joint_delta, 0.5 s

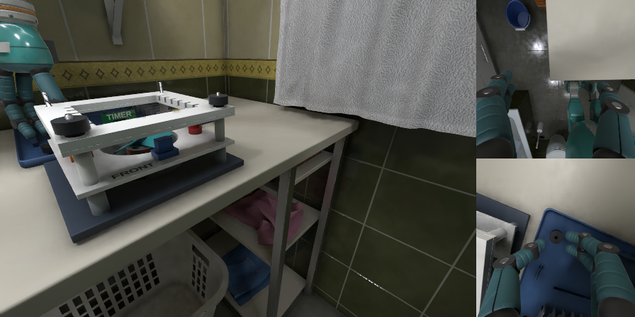R joints 117 35 -80 60 97 -84 20, 621 -37 787, -4 5 -100, 86 50 -1, 30, tips 0 -24 146, 12 23 146, -12 23 147. L joints 76 82 -18 131 -76 111 -21, 382 269 904, 0 0 -100, 0 -100 0, 126, tips 0 75 145, 12 -74 147, -12 -74 147. Torso joints 345. Base. Head -40 26. Camera 160 -59 896, 69 -58 -44, -64 -77 0

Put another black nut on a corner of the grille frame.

R488489478489504523453494t500505500i500496501m500495500 B500500500
